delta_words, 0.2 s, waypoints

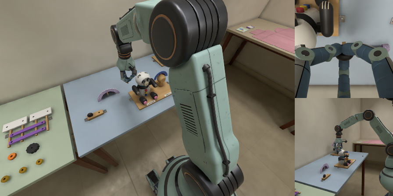R -115 464 503, -5 100 1, -100 -5 -7, 7, tips 0 -11 144, 7 0 143, -15 9 148. Base. Head -31 52. Camera 675, 0 79 62, 100 0 0

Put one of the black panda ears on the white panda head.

R right 37 up 25 away 22 ccw 1 close 7t500506497i490501496m516487490 B500499500 E504500
